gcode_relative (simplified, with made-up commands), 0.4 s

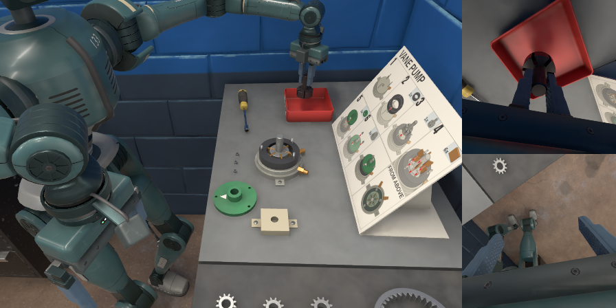R 385 -287 245, 0 0 -100, 0 -100 0, 110. L 491 521 115, 1 -1 -100, 92 -40 1, 20. Base. Camera 639 -440 636, -31 69 -66, 93 37 -6

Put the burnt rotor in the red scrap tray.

T2 G91 G1 X-2.7 Y0.2 Z-32.9 A0.0 B0.0 C0.0 S0.4
